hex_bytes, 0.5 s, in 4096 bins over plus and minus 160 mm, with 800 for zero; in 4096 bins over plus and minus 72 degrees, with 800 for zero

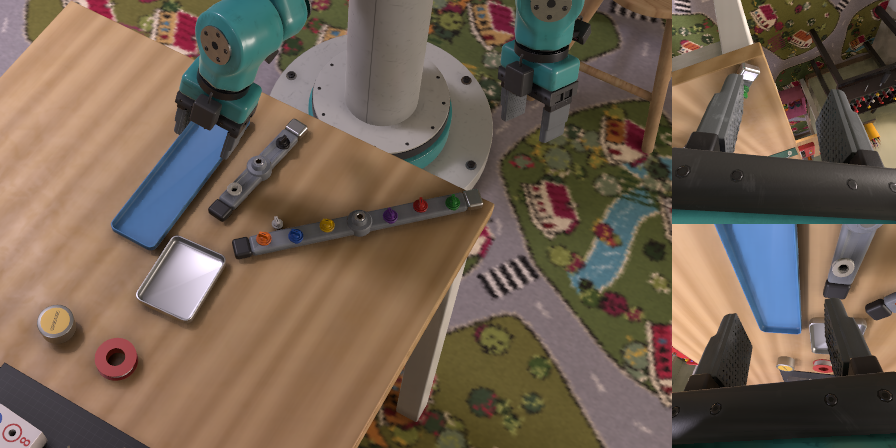R -148 1194 828, -27 96 -12, 88 19 -43, 60. L 292 1173 841, 3 92 -39, 61 -33 -72, 60. Camera 1301, 2 87 50, 100 -2 0

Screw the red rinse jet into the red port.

9F85C36F07496A75565BB93086774E7F97A98B35BD
